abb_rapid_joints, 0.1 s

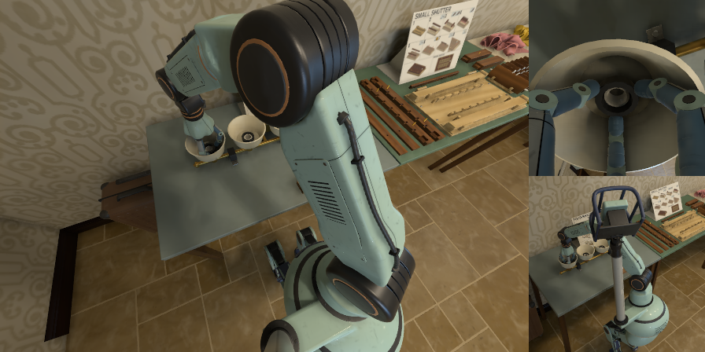R joints -25 27 86 -5 58 167, 481 227 109, -1 0 -100, -77 -63 0, 44, tips 0 -29 147, 25 15 147, -27 14 147. Torso joints 196. Base. Head -22 62. Camera 37 186 625, 44 -18 -88, -38 -93 0
MoveAbsJ [-24.7,27.4,85.7,-4.6,57.7,167.4], vmax, fine, tool0;
g_MoveTo 43.5;
Set_thumb [0.0,-29.4,147.1];
Set_index [25.5,14.9,146.7];
Set_middle [-26.8,14.2,147.2];
Set_torso [195.7];
Set_base [0.0,0.0,0.0];
Set_head [-22.0,61.9];

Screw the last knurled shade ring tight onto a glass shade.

MoveAbsJ [-24.8,27.2,85.0,-4.7,58.8,155.5], vmax, fine, tool0;
g_MoveTo 49.3;
Set_thumb [0.0,-32.4,146.1];
Set_index [28.5,16.9,145.7];
Set_middle [-29.8,16.2,146.2];
Set_base [0.1,-0.1,0.0];
